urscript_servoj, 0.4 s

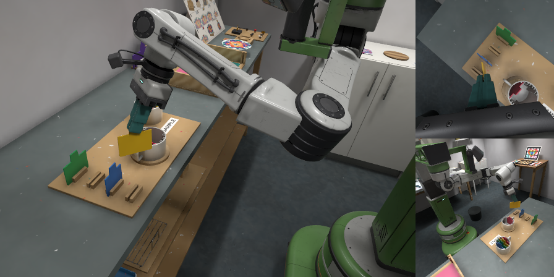R joints -88 83 74 107 -66 -96 120, 738 315 183, 27 29 -92, 73 -69 0, 2. Torso joints 374. Camera 447 833 579, 18 -79 -58, -96 -28 9
servoj([-1.5406, 1.4416, 1.2978, 1.8694, -1.1560, -1.6782, 2.1003])
rq_move(250)
set_torso([0.374])

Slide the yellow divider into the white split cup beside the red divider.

servoj([-1.5415, 1.4011, 1.2850, 1.9331, -1.3012, -1.5438, 2.6251])
rq_move(255)
